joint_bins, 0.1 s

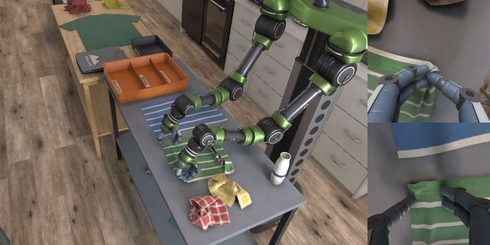R joints -17 34 72 -13 -68 -161, 710 -52 17, 0 0 -100, -100 3 0, 40, tips 0 -29 145, 12 28 147, -12 28 146. L joints -4 35 74 -7 -69 -169, 734 188 34, 0 0 -100, 99 11 0, 0, tips 0 6 143, 12 -8 145, -12 -7 145. Torso joints 571. Base. Camera 1150 924 1083, -35 -67 -65, -90 42 5

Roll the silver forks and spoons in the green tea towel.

128 128 128 128 128 128 82 128 128 128 128 128 128 128 128 128 128 128 128 128 128 128 0 128 125 127 128 130 127 128 130 127 128 128 128 128
